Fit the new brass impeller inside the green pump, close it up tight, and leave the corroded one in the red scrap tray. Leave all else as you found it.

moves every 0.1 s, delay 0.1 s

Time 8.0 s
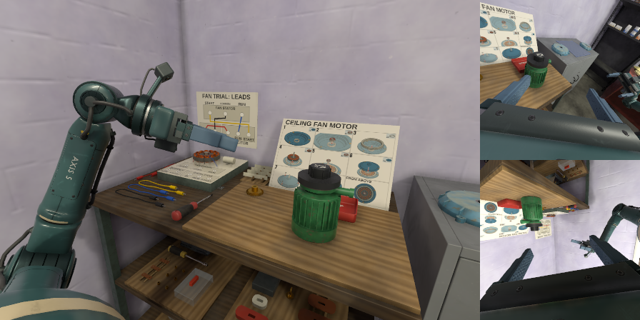C517 R562547287450521584418519446110e609593196 L496524354593534515520488403110e417573329 E542518

hold
R500498500 L500499500
R500495500e500495500 L500495500e500495500
R500489500e500489499 L500489500e500489500
R500484500e499484499 L500483500e500484500
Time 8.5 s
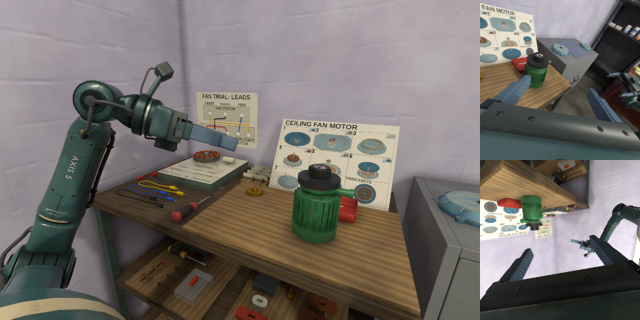C517 R562546287450521584418519446110e609593196 L496524354593534515520488403110e417573329 E542518

R500480500e500480500 L500480500e500480500
R500475500e501477502 L500475500e499475501
R500472500e502474503 L500473500e498472501
R500473500e502475502 L500473500e498473500
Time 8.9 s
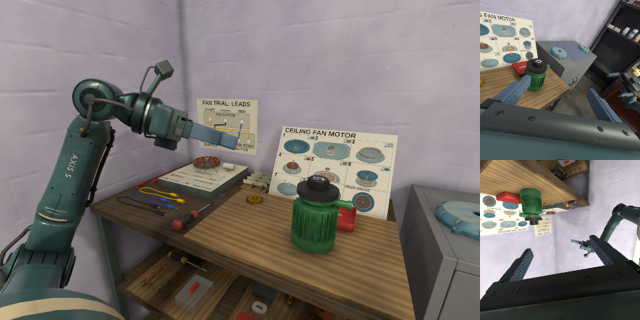C517 R562545287450521584418519446110e610592197 L496522354593534515520488403110e416571329 E542518

R500477500e500477500 L500477500e499477500
R500479500e500479499 L500478500e500479500
R500480500e499480499 L500480500e501481500
R500479500e500479499 L500479500e501480500
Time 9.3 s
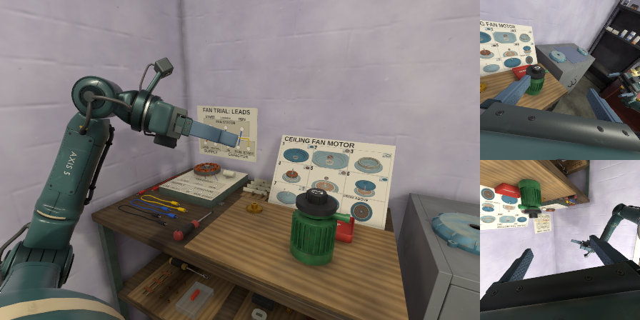C517 R562545287450521584418519446110e610592197 L496522354593534515520488403110e416571329 E542518

R500478500e500478500 L500478500e500478500
R500477500e500478500 L500477500e499477500
R500477500e500478500 L500477500e500477500
R500478500e500478500 L500478500e500478500
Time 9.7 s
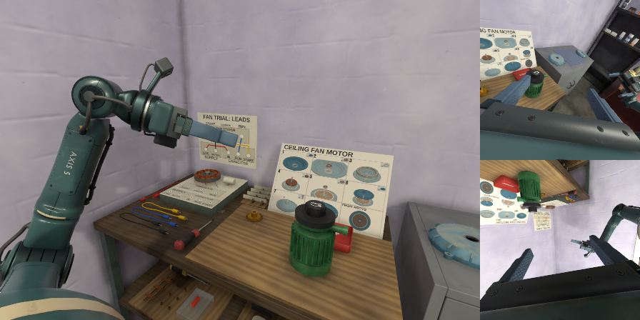C517 R562545287450521584418519446110e610592198 L496522354593534515520488403110e416571329 E542518

R500480500e500479499 L500480500e501480500
R500480500e500479499 L500480500e500480500
R500480500e500479500 L500479500e500480500
R500480500e500480500 L500480500e500480500
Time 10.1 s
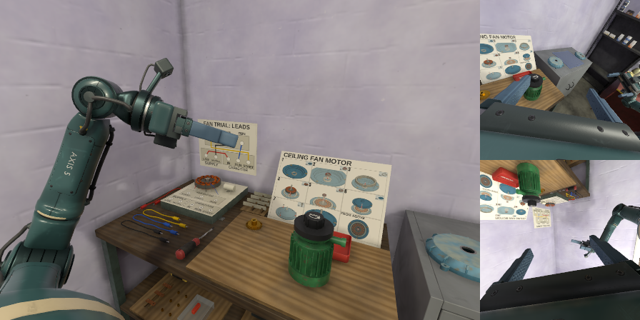C517 R562545287450521584418519446110e610592197 L496522354593534515520488403110e416571329 E542518

R500480500e500480500 L500480500e500480500
R500480500e499480500 L500480500e500480500
R500479500e499479500 L500479500e500479500
R500479500e499479499 L500480500e501480500
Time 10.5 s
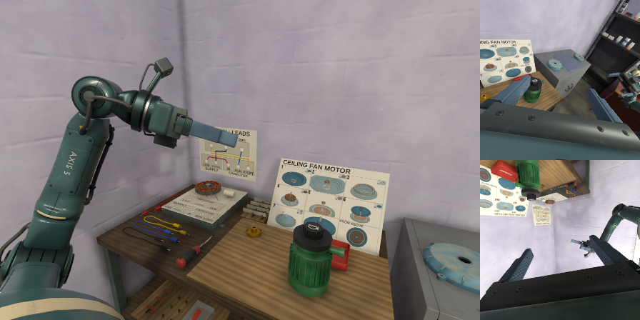C517 R562545287450521584418519446110e610592197 L496522354593534515520488403110e416571329 E542518

R500482500e498481497 L500482500e502483499
R500487500e498485496 L500487500e502488499
R500493500e499491497 L500493500e501493500
Re500497500
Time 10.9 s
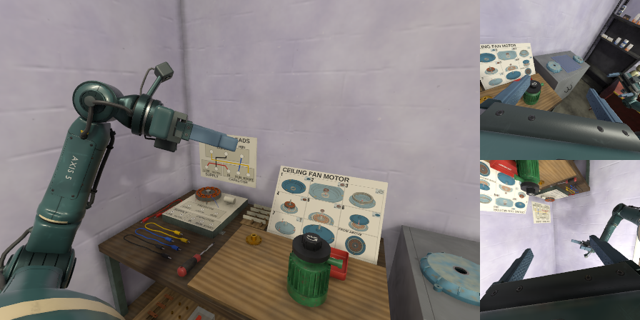C517 R562547287450521584418519446110e609593196 L496524354593534515520488403110e417573329 E542518

R500499500
hold
hold
hold
B502501501
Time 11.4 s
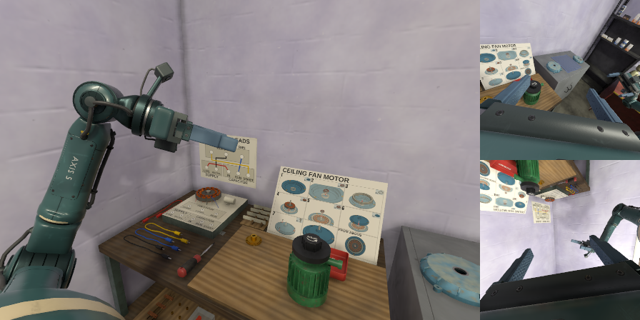C517 R562547287450521584418519446110e609593196 L496524354593534515520488403110e417573329 E542518

B509506505
B520513511
B532521517
B542527522
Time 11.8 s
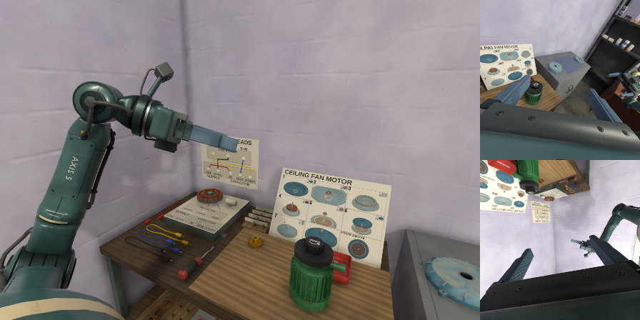C517 R562547287450521584418519447110e610593200 L496524354593534515520488403110e417573331 E542518

B549532526
B553535528
B555536529
B554535529
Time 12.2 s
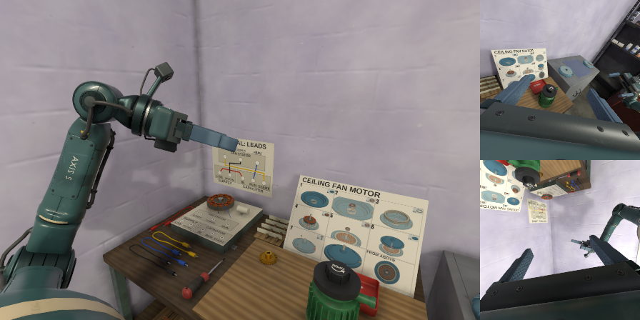C517 R562547287450521584418519446110e610593201 L496524354593534515520488403110e416573332 E542518

B550533528
B544530525
B536524520
B526517514
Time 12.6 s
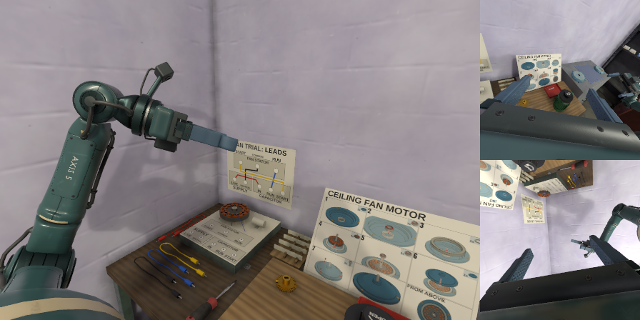C517 R562547287450521584418518446110e610593199 L496524354593534515520487403110e416573330 E542518

B515509508
hold
hold
hold
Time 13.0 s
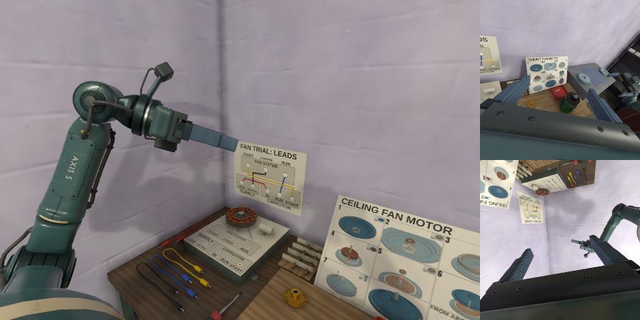C517 R562547287450521584418518446110e609593196 L496524354593534515520488403110e417573329 E542518

hold
hold
hold
hold
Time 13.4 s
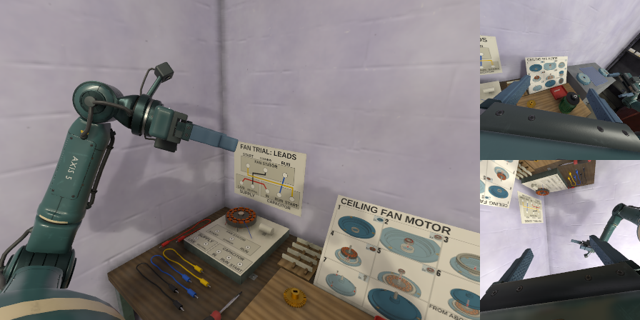C517 R562547287450521584418519446110e609593196 L496524354593534515520488403110e417573329 E542518

E499501
E484512
E455533
E423556
E401572
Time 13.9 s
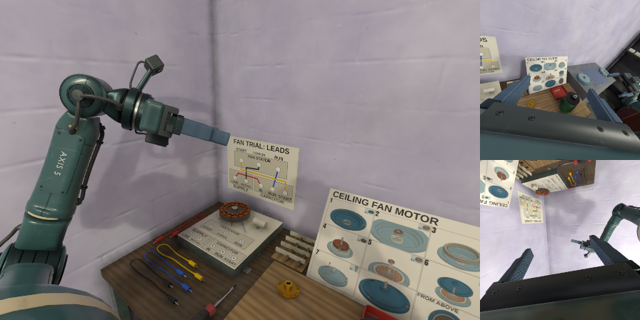C521 R556545293442521579423519439110e612591207 L484522354591534524529488405110e408571321 E537522

E399574
E418560
hold
hold
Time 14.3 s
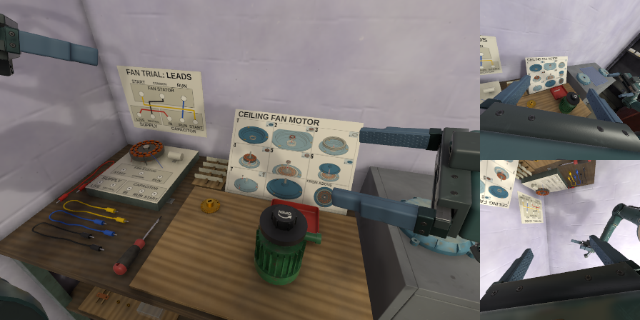C538 R527539311417521551452519414110e611585253 L437516340575534557563488423110e379565281 E514538

hold
hold
hold
hold
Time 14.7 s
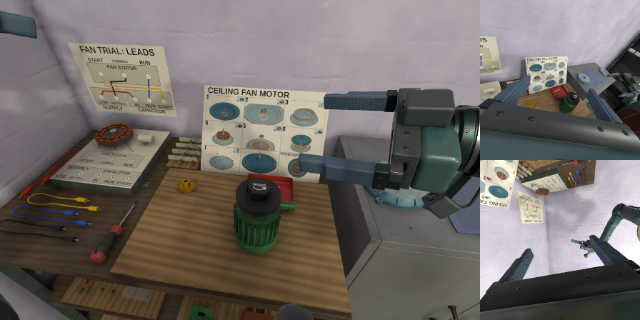C540 R523538313414521547456519412110e610584259 L432515337572534560567488427110e377564275 E512540

hold
R498504503496501501500 L501506502499499501500
R496509506492502501500 L502513505498498502500
R494515510485504501500 L504525509497497504500
R491521514479506501494 L505535513495496506489
R489527518473508499500 L507544516494495508500
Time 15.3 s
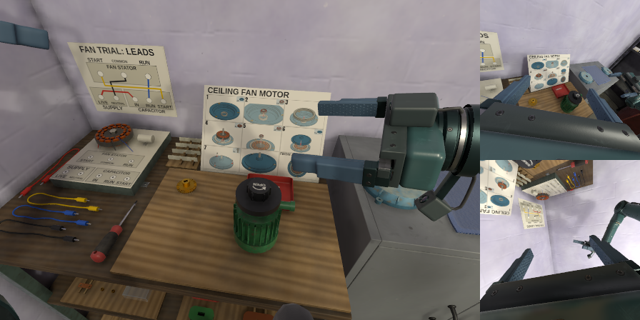C540 R521543316416527547453504412110e608584262 L433523340569539561570488429110e378568274 E512540

R488531519469510497494 L508550518493494509477
R489531519468512495500 L508553519493494510500
R490530517469514493495 L508553519492493510466
R491529516470515490500 L507552519492493509500
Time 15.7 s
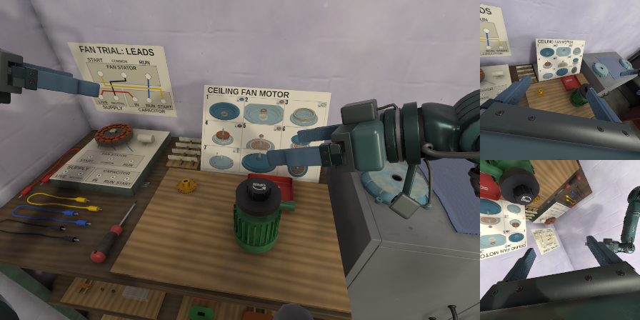C540 R517555324425550542439471426095e603579273 L437543347558553562577491436098e378571271 E512540

R492528515471516488496 L507552518493493509471
R493527515472517486500 L507552518493494510500
R493526514474518485495 L508551518493494510477
R494525514476518484500 L506546517493494508500e503497511
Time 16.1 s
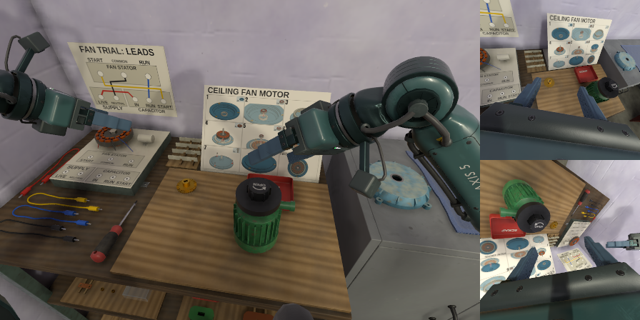C540 R513567331445578531419459458087e593570285 L440565355544567560583496445062e377568272 E512540

R495525512478519482497e471475525 L505539514495495507484
R495523512479520481500e474464524 L504528510496496505500
R496521511481520480496e475456522 L503518506497497503500
R497518510485518481500e474457518 L502508503
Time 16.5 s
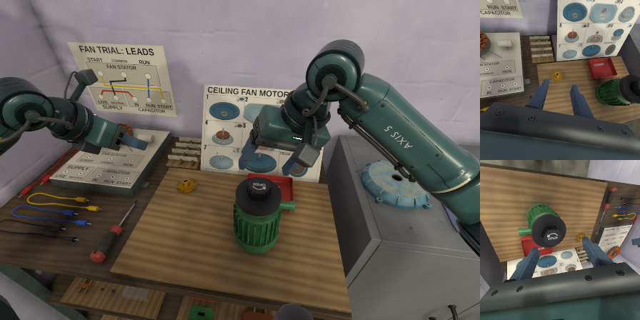C540 R511577336474596515403475495079e582556295 L442580360533574558587500451042e380570276 E512540

R498516508488515483496e474465513
R498511506491511488500e477475509
R499506504495508492500e484485505
R500503502498504496500e492494502
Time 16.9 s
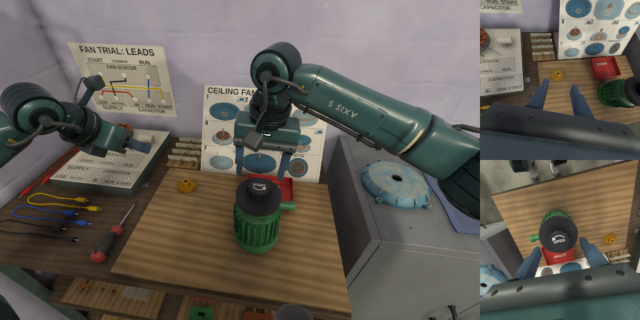C540 R510583339498600501402498517075e572545299 L442581360532575558587500451042e380570277 E512540

hold
hold
hold
R500501501500504500500
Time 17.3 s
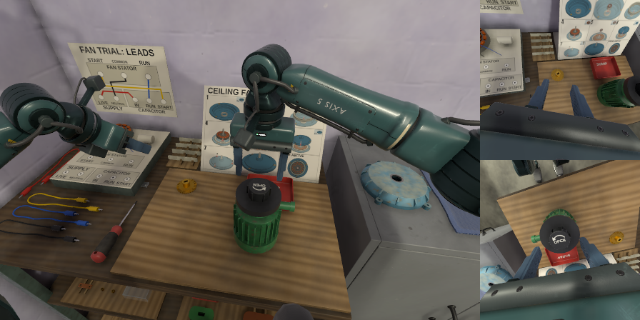C540 R510583340500600500402500519075e572545299 L442581360532575558587500451042e380571276 E512540

R500504501500508500500e502494500
R500507501500513500500e503492500
R501508501500517500500
R501508501500519500500
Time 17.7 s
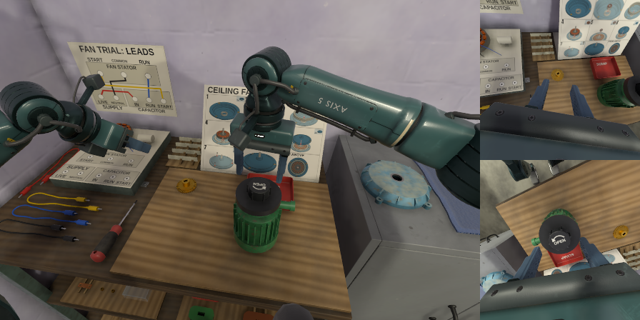C540 R510585340500600500407500536075e572543299 L442581360533575558587500451042e380570277 E512540

R501509501500519500500
R501510501500518500500
R501512500500516500500
R501515500500511500500
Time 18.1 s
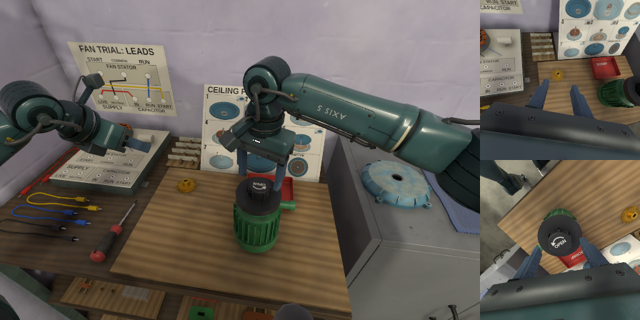C540 R511589340500600500419500559075e573545299 L442581360533575558587500451042e380570277 E512540

R500518500500505500500
R500516500
R500512500
R500506500
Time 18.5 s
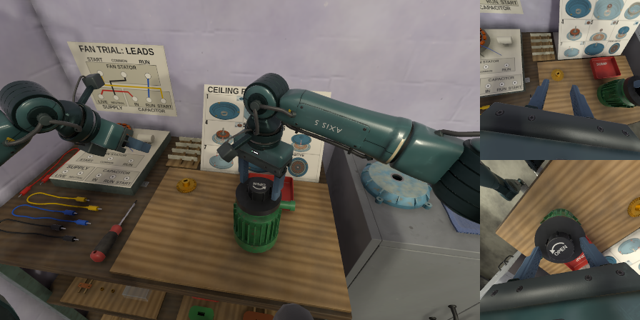C540 R511595340500600500422500562075e573548299 L442581360532575558587500451042e380570277 E512540

hold
hold
R500500500500500500460
R500500500500500500460
R500500500500500500460
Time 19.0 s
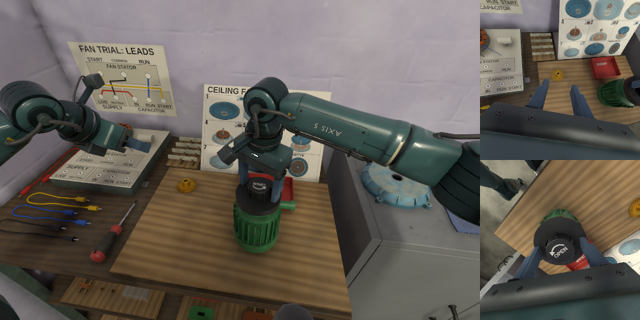C540 R511596340500600500422500562070e573549299 L442581360533575558587500451042e380570277 E512540

R500500500500500500460
R500500500500500500460
R501500500500500500460
R501500500500500500490
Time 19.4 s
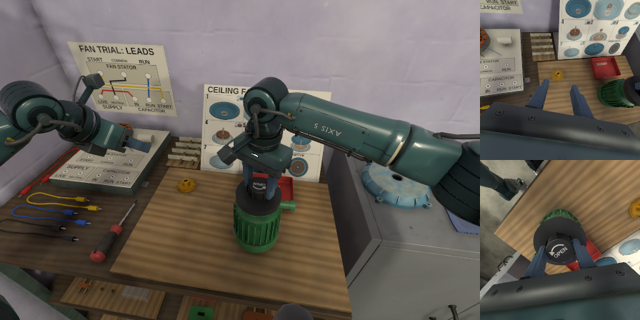C540 R511596340500600500422500562048e573549299 L442581360533575558587500451042e380570277 E512540

R501500500500500500490
R501500500500500500490
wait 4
R501500500500491500500
R501499500500479500500
R500499500500461500500
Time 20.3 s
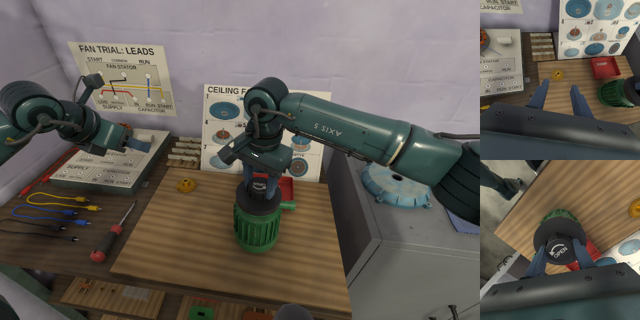C540 R511596341500600500418500557048e573548299 L442581360533575558587500451042e380570277 E512540

R500498500500448500500
R500498500500441500500
R501497499500440500500
R501497499500441501500
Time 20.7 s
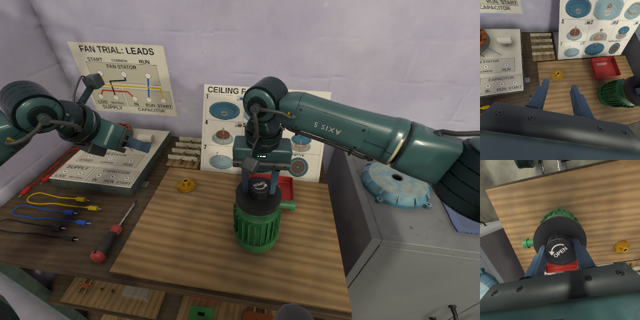C540 R511596341500600500401500489048e573547299 L442581360533575558587500451042e380570277 E512540

R501497500500442501500
R501496500500442501500
R501496500500442501500
R501496500500442501500
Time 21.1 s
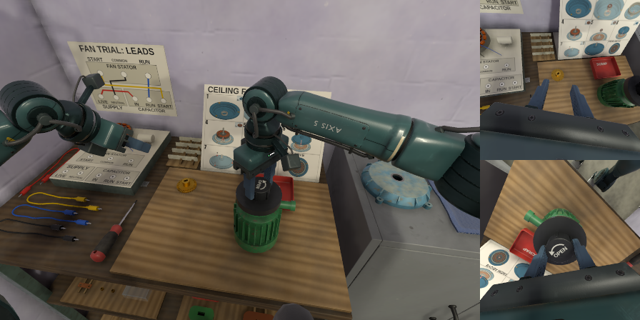C540 R511596340501600500441500419048e573545299 L442581360533575558587500451042e380570277 E512540

R501496500500442501500
R501496500500442501500 L500500499
R501496500500442501500
R501496500499442501500
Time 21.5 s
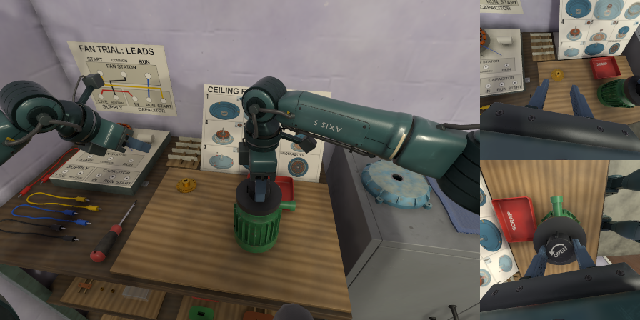C540 R511596340501600500520500402048e573544299 L442581360533575558587500451042e380570276 E512540

R501496500499441501500
R501496501499442501500
R501496501499442501500
R501496501500442501500
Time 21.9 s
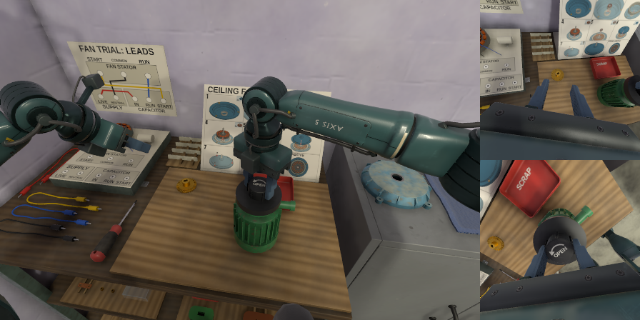C540 R511596340500600500586500449048e574544299 L442581360533575558587500451042e380570276 E512540

R501496501500442501500
R501496501500442501500
R501496501500444501500
R500496501500456501500
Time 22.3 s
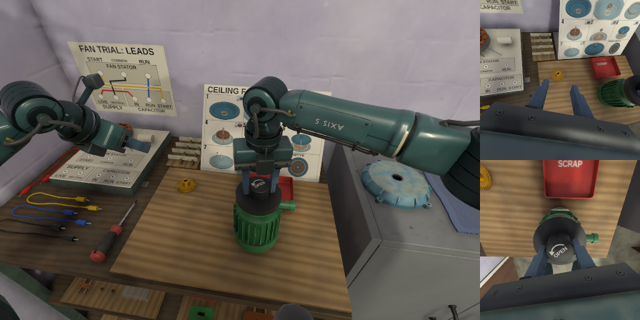C540 R511596340501600500596499529048e574543299 L442581360533575558587500451042e380570276 E512540

R500496501500470501500
R500496501500484501500
hold
hold
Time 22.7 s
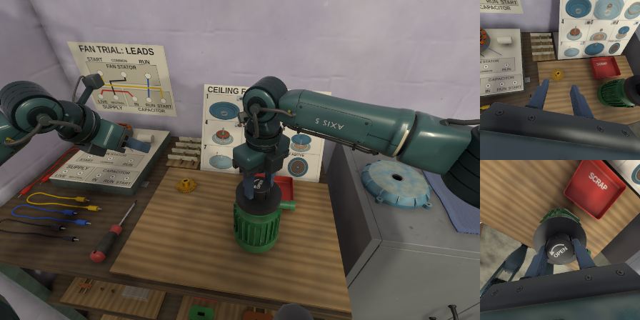C540 R511596340501600500578499562048e574543299 L442581360533575558587500451042e380570276 E512540

hold
R500496501500500501518
hold
hold
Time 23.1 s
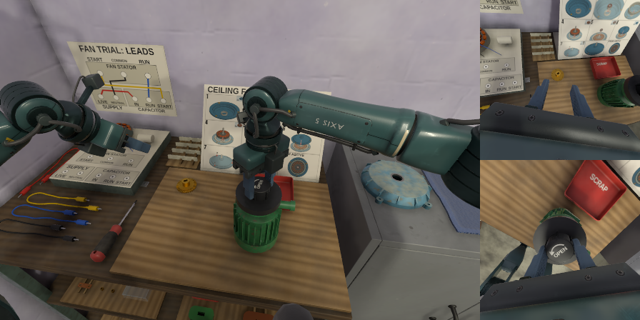C540 R511595341500600501578499563057e574542299 L442581360533575558587500451042e380570276 E512540

hold
R500501500499511500500
R500500500499530500500
R500500499500545500500
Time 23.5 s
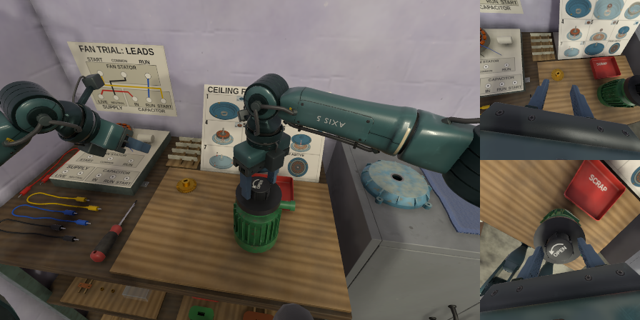C540 R511595341500600500584500554066e574543299 L442581360533575558587500451042e380570276 E512540

R500501499500553500500
R500501500500557500500
R500500500500558500500
R500500500500558499500
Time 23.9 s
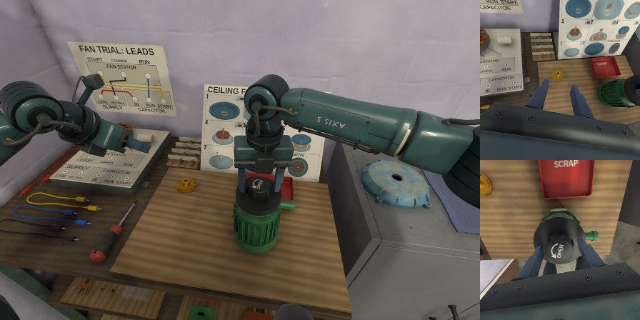C540 R511595341500600500598500481066e574543299 L442581360533575558587500451042e380570276 E512540

R500500500499558499500
R500501500499558500500e499505500
R500501500500558500500
R500501500500558500500
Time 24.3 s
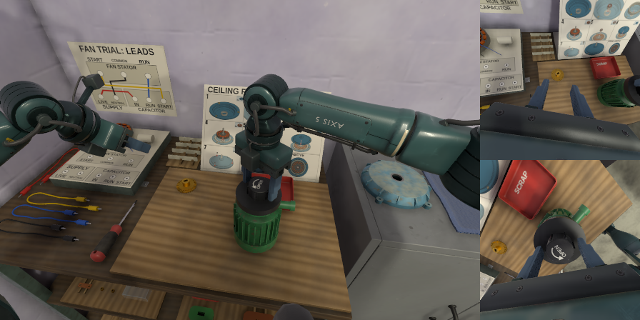C540 R511595340500600500552500415066e574545299 L442581360532575558587500451042e380570276 E512540

R499500500500558500500
R500500500500558500500
R500500500500558499500
R500500500500558499500
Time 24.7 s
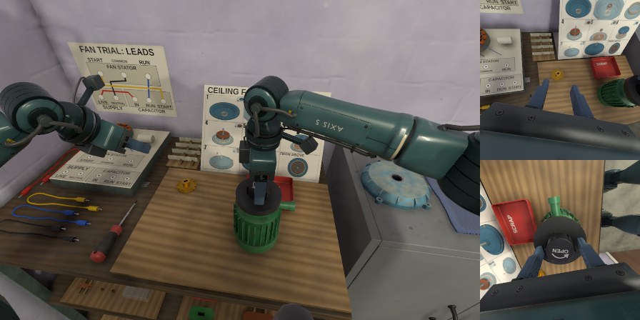C540 R511596340500600500472500404066e574545299 L442581360533575558587500451042e380570276 E512540

R500500500500558500500
R500501500500559500500
R500501500499559500500
R500501500499558500500
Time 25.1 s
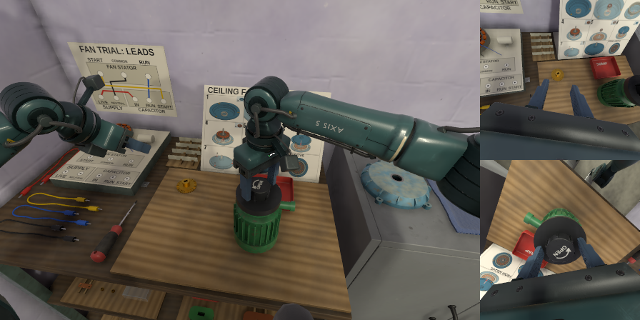C540 R511596341500600500410500456066e573546299 L442581360533575558587500451042e380570276 E512540

R500500499500558499500
R500500499500558499500e498507500
R499500500500558500500
R500501500500558500500
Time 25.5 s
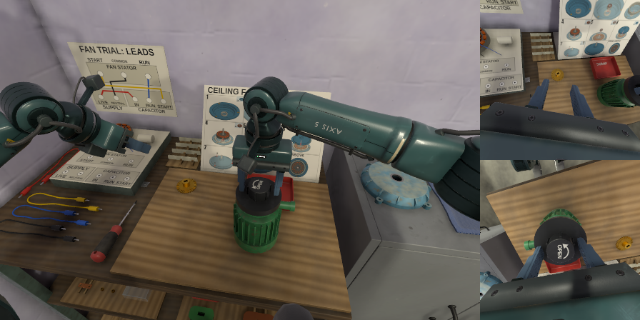C540 R511596340500600500407500536066e573549299 L442581360533575558587500451042e380570276 E512540

R500500500500558499500
R500500500499556500500
R500500500500553500500
R501501500500540500500
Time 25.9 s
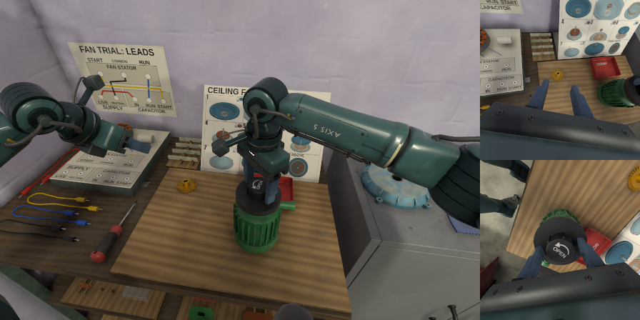C540 R511596340500600500462500593066e573550299 L442581360533575558587500451042e380570276 E512540

R500500500500520500500
hold
hold
R500500500500499500460
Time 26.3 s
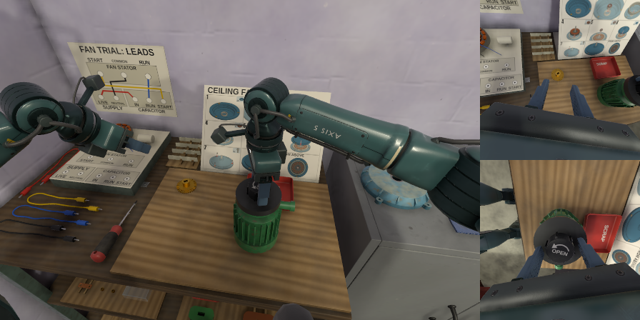C540 R511596340500600500489500599066e573551299 L442581360533575558587500451042e380570276 E512540

R500500500500499500460
R500500500500500500460
R500500500500500500460
R500500500500500500490
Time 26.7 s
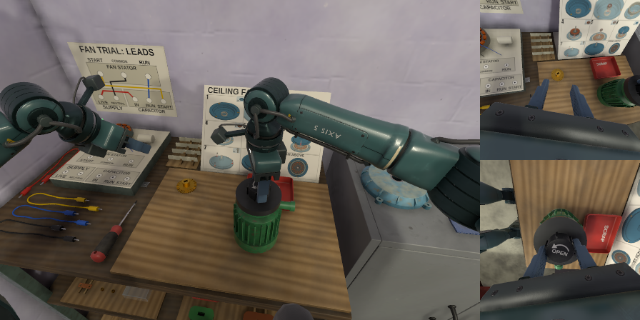C540 R511596340500600500488500599048e573551299 L442581360533575558587500451042e380570276 E512540

R500500500500500500490
R500500500500490500490
R500499500500472500500
R500499500500456500500
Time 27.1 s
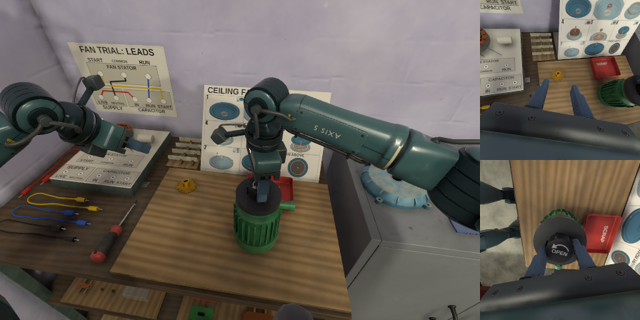C540 R511596340500600500478500598048e573550299 L442581360533575558587500451042e380570276 E512540

R500498500500447500500
R500498500500443500500
R500497500500442500500
R500497500500442500500
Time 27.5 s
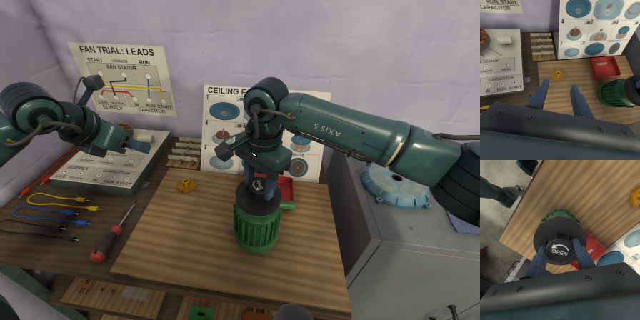C540 R511596340500600500417500556048e573548299 L442581360533575558587500451042e380570276 E512540

R500497500500442501500
R500496500500442501500
R500496500500442501500
R500496500500442501500
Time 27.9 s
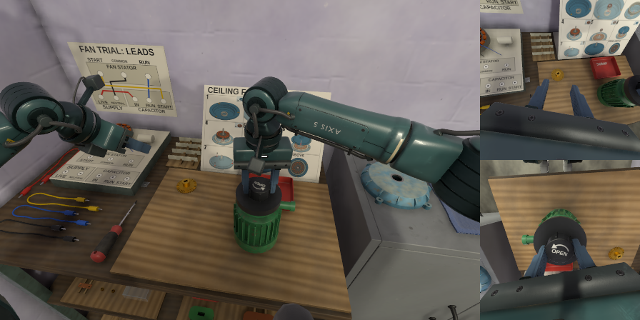C540 R511596340501600500403501477048e573547299 L442581360533575558587500451042e380570276 E512540

R500496500500442501500
R500496500500442501500
R500496500500441501500
R500496500500442501500
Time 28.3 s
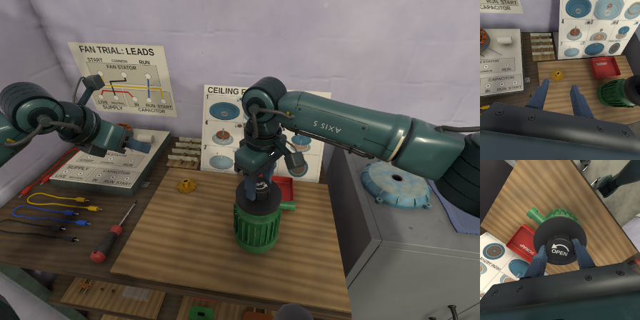C540 R511596340501600500451501413048e573545299 L442581360533575558587500451042e380570276 E512540

R500496500499442501500
R500496500499442501500
R500496500499441501500
R500496500499442501500
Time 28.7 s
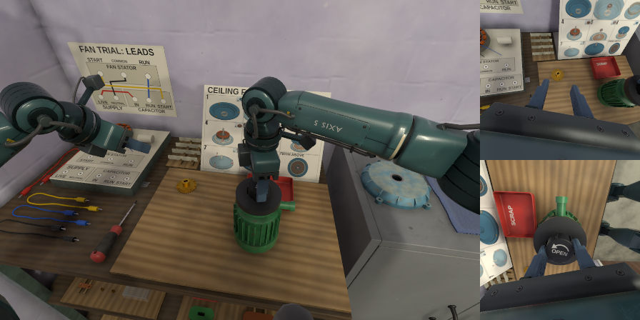C540 R511596340501600501531500405048e573544299 L442581360533575558587500451042e380570276 E512540

R501496500499442501500
R500496500500442501500
R500496500500442500500
R500496500500442500500
